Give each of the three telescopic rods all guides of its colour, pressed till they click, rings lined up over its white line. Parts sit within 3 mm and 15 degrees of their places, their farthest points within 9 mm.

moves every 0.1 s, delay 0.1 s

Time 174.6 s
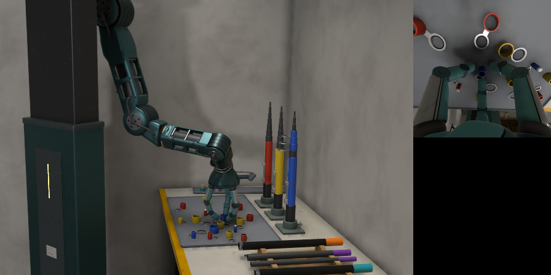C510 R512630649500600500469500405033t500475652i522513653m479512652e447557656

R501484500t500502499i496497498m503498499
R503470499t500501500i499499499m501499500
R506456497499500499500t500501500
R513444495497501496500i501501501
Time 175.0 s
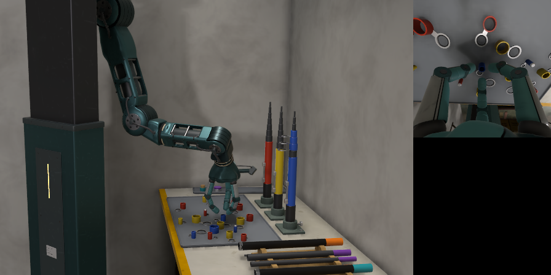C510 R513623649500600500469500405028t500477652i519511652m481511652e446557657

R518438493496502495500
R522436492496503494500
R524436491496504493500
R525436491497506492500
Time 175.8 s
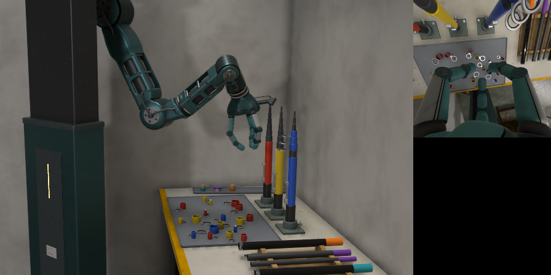C510 R532569642519598489456498410029t500477652i520512653m480511652e462550651

R536444489503512500500
R539449488505511504500
R541457488507510508500
R539471489507509510500
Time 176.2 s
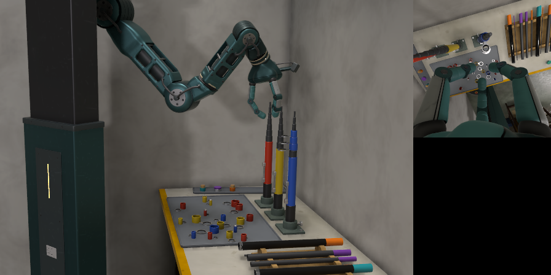C510 R547545637516598491441502419029t500477652i520512653m480511652e483534644

R534487490506507510500
R523505494505504507500
R512519497503501503500
R504526499501500501500
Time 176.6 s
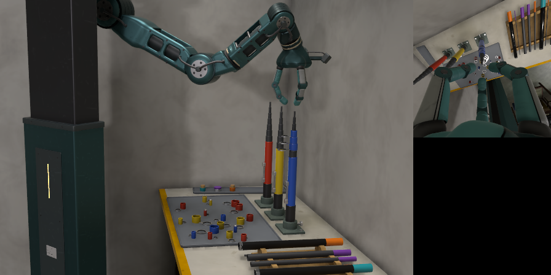C510 R561538633501600500433500426029t500477652i520512653m480511652e496515640

R500527500
R499528500
R500527500
R500524500
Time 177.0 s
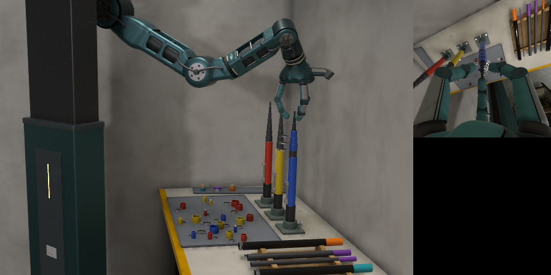C510 R562550633500600501433500426029t500477652i520512653m480511652e494519640

R500520500
R500515500
R500509500t500502500i497498500m502499500
R499504500t500505500i495497500m504498500
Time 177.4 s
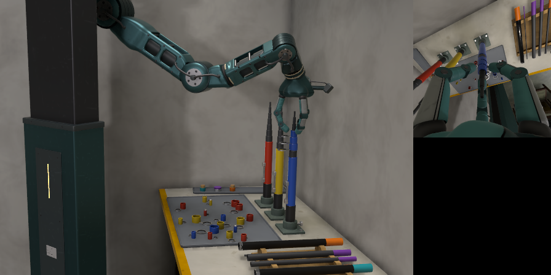C510 R563559633500600500433500426029t500477652i520512653m480511652e492522641

hold
R500500500t500505500i496497500m504498500
Rt500501500i497499499m502499500
Rt500505498i493496497m506497497
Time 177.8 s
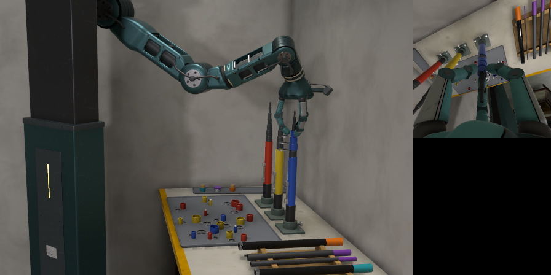C510 R562560633500600500433500426019t500482652i516509653m484509652e492523641

Rt500501500i499499500m501500500
Rt500503499i496497498m504498498
Rt500506498i492495496m508495497
Rt500508496i489494494m511494494
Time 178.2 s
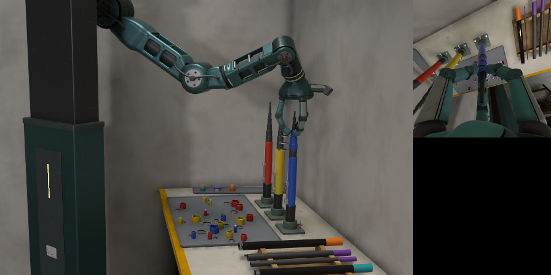C510 R562560633500600500433500426016t500484652i514508652m485509652e492523641

Rm510494495
hold
R500498500
R500496500
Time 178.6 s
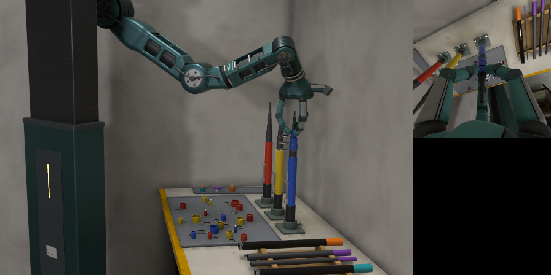C510 R562560633500600500433500426013t500485651i513507652m486508652e492523641

R500493500
R500490500
R500484500
R500478500
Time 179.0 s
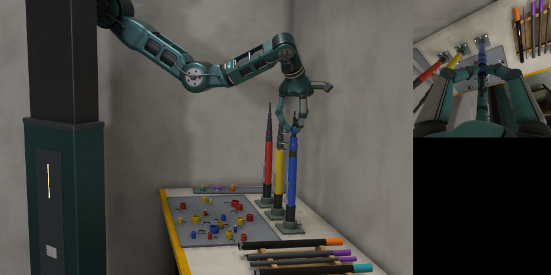C510 R562557633500600500433500426013t500485651i513507652m486508652e492522641

R500473500
R499471500
R500473500
R500477500
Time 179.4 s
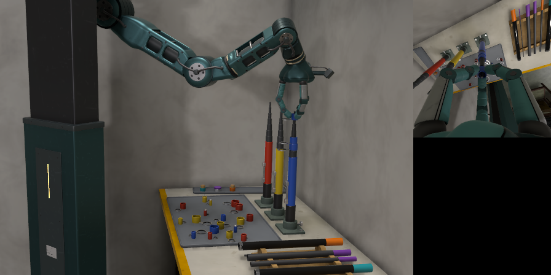C510 R562546633500600500433500426013t500485651i513507652m486508652e495517640

R500484501
R500490501
R500495500
hold
